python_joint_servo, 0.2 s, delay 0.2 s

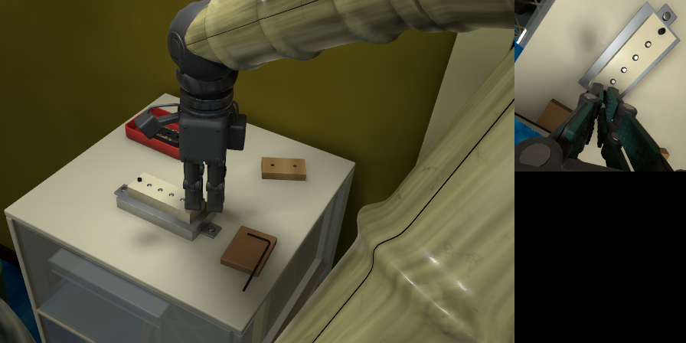R joints 154 22 47 126 -40 -58 130, 505 -20 934, 0 0 -100, 91 42 0, 6. Torso joints 418. Camera 15 -325 1446, 71 33 -63, 47 -88 7
arm.servo_j([2.695, 0.382, 0.815, 2.202, -0.702, -1.004, 2.275])
arm.gripper.move(0.006)
torso.move(0.418)

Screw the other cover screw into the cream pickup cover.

arm.servo_j([2.628, 0.425, 0.883, 2.191, -0.769, -1.058, 2.028])
arm.gripper.move(0.021)
